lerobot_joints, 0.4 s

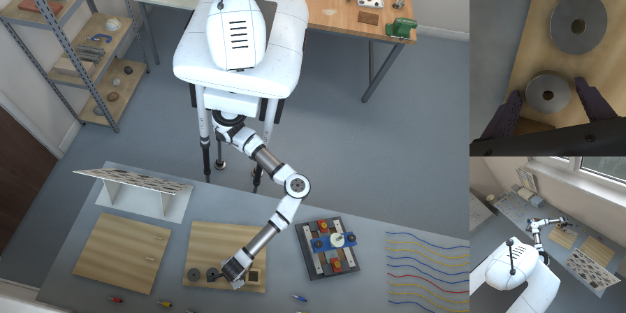R joints -62 91 103 96 90 77 14, 750 135 23, 0 0 -100, -75 -67 0, 70. Torso joints 671. Base. Camera 888 141 1284, -48 -8 -87, -22 98 3
{"j1.pos": -61.8, "j2.pos": 91.0, "j3.pos": 103.3, "j4.pos": 95.8, "j5.pos": 90.1, "j6.pos": 76.7, "j7.pos": 14.4, "grip.pos": 64, "t1.pos": 671.1, "forward.pos": 0.0, "left.pos": 0.0, "turn_left.pos": 0.0}

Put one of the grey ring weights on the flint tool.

{"j1.pos": -61.9, "j2.pos": 91.1, "j3.pos": 103.3, "j4.pos": 95.9, "j5.pos": 90.2, "j6.pos": 76.7, "j7.pos": 14.3, "grip.pos": 30, "t1.pos": 671.0, "forward.pos": 0.0, "left.pos": 0.0, "turn_left.pos": 0.0}
